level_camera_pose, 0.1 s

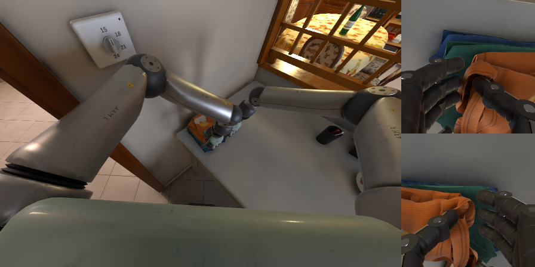R 141 644 461, -25 95 20, 62 32 -72, 21, tips 0 -20 145, 23 19 147, 0 19 147, -23 19 147. L 47 644 384, -18 95 28, -64 -32 69, 11, tips 0 14 143, 23 -13 146, 0 -14 146, -23 -15 146. Base. Head 3 56. Camera 721, 0 83 56, 100 0 0
R535661365475595520562532428021t500500500i500500500m500500500r500500500 L512661346482595528436468569011t500500500i500500500m500500500r500500500 B500500500 E500500

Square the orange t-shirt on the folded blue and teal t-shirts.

R535661365476595518563529428028t500495500i500504500m500504500r500504500 L512661346484595526435470570021t500507502i500494501m500495501r500495501
